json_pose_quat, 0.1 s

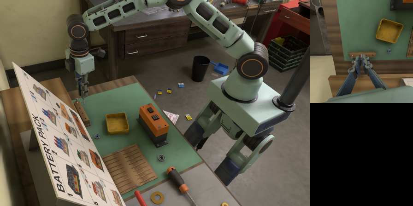R 576 -312 117, 1 -1 -100, -23 97 -1, 8. Base. Camera 790 469 795, -44 -60 -67, -85 51 11
{"arm": {"position": [0.576, -0.312, 0.117], "rotation": [0.007, -0.117, 0.993, -0.004], "gripper": 0.008}, "base": [0.000, 0.000, 0.000]}

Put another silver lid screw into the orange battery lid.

{"arm": {"position": [0.549, -0.291, 0.126], "rotation": [0.004, -0.317, 0.948, -0.001], "gripper": 0.000}}
